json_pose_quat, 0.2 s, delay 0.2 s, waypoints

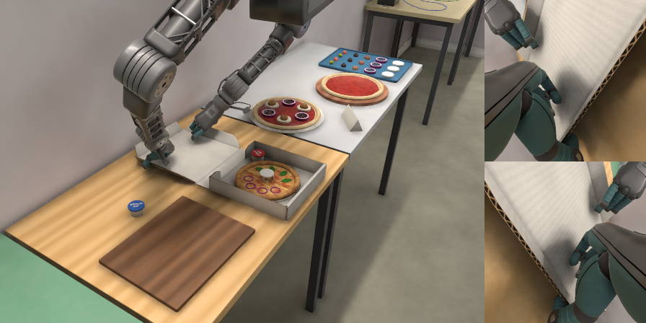R 317 13 4, 56 -13 -82, 13 99 -7, 29, tips 17 16 107, 16 76 106, 6 43 74, -10 41 66. L 351 243 12, 58 2 -82, 13 98 12, 30, tips 18 -15 108, 16 -77 107, 6 -44 74, -10 -41 66. Base. Camera -420 1196 811, 36 -75 -55, -90 -43 0
{"right": {"position": [0.317, 0.013, 0.004], "rotation": [0.295, 0.052, 0.953, -0.053], "gripper": 0.029, "thumb": [0.017, 0.016, 0.107], "index": [0.016, 0.076, 0.106], "middle": [0.006, 0.043, 0.074], "ring": [-0.010, 0.041, 0.066]}, "left": {"position": [0.351, 0.243, 0.012], "rotation": [0.299, 0.083, 0.950, 0.039], "gripper": 0.030, "thumb": [0.018, -0.015, 0.108], "index": [0.016, -0.077, 0.107], "middle": [0.006, -0.044, 0.074], "ring": [-0.010, -0.041, 0.066]}, "base": [0.000, 0.000, 0.000]}

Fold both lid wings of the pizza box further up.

{"right": {"position": [0.314, 0.011, -0.001], "rotation": [0.295, 0.049, 0.952, -0.059], "thumb": [0.015, 0.017, 0.106], "index": [0.016, 0.078, 0.108], "middle": [0.006, 0.044, 0.075]}, "left": {"position": [0.350, 0.234, 0.019], "rotation": [0.304, 0.106, 0.940, 0.114], "gripper": 0.029, "thumb": [0.016, -0.016, 0.107], "index": [0.016, -0.079, 0.108]}}
